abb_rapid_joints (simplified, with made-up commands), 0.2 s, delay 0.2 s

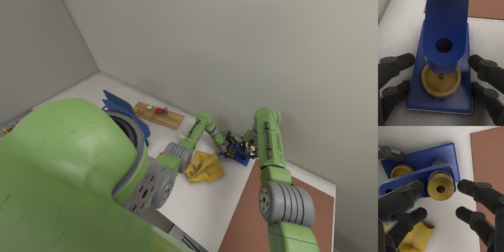R joints -27 27 47 20 38 -116 160, 577 56 977, 0 0 -100, -8 -100 0, 37, tips 18 -27 147, 18 27 147, -18 26 147, -18 -26 147. L joints 15 18 23 37 84 -103 21, 585 128 888, 15 -77 -62, -98 -19 0, 59, tips 18 38 147, 18 -37 146, -18 -44 147, -18 43 147. Torso joints 820. Base. Head 39 51. Camera 94 49 1660, 48 39 -78, 63 -78 0
T_ROB_R: MoveAbsJ [-27.2,27.4,46.6,20.1,38.3,-115.5,160.1], v10, fine, tool0;
T_ROB_R: g_MoveTo 37.3;
T_ROB_R: Set_thumb [18.3,-26.5,146.7];
T_ROB_R: Set_index [18.4,26.7,146.6];
T_ROB_R: Set_middle [-18.4,25.8,146.6];
T_ROB_R: Set_ring [-18.4,-25.8,146.6];
T_ROB_L: MoveAbsJ [14.8,17.7,23.5,37.2,84.0,-103.4,20.7], v10, fine, tool0;
T_ROB_L: g_MoveTo 59.4;
T_ROB_L: Set_thumb [18.5,38.0,146.9];
T_ROB_L: Set_index [18.4,-37.4,146.3];
T_ROB_L: Set_middle [-18.4,-43.8,146.7];
T_ROB_L: Set_ring [-18.4,43.4,146.6];
Set_torso [819.7];
Set_base [0.0,0.0,0.0];
Set_head [39.2,51.4];

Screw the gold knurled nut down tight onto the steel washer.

T_ROB_R: MoveAbsJ [-26.8,26.7,45.8,23.5,39.9,-118.5,144.6], v80, fine, tool0;
T_ROB_R: g_MoveTo 37.4;
T_ROB_R: Set_thumb [18.3,-27.2,146.0];
T_ROB_R: Set_index [18.4,27.3,146.3];
T_ROB_R: Set_middle [-18.4,26.0,146.0];
T_ROB_R: Set_ring [-18.4,-26.0,146.0];
T_ROB_L: MoveAbsJ [14.9,16.8,24.9,37.6,84.3,-104.2,21.8], v30, fine, tool0;
T_ROB_L: g_MoveTo 59.5;
T_ROB_L: Set_thumb [18.4,38.2,146.9];
T_ROB_L: Set_index [18.4,-37.7,146.4];
T_ROB_L: Set_middle [-18.4,-0.3,134.6];
T_ROB_L: Set_ring [-18.4,1.0,135.1];
Set_torso [814.5];
Set_base [0.0,-0.1,0.0];
